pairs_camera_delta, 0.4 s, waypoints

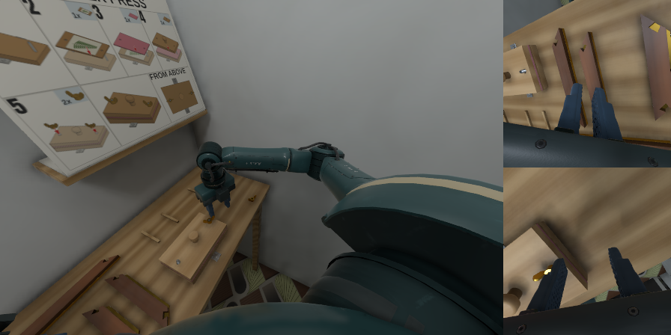R -106 136 558, 0 79 61, 73 -42 54, 50. L -319 287 264, 38 52 76, -72 69 -11, 14. Base. Camera 511, 0 -79 -61

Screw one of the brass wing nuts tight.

R: position x=-3 y=+24 z=-29 rotation rx=+0.0 ry=-0.7 rz=-0.8 grip=-1 | L: position x=+0 y=+0 z=+0 | base forward=+0 left=+0 turn_left=+0.0
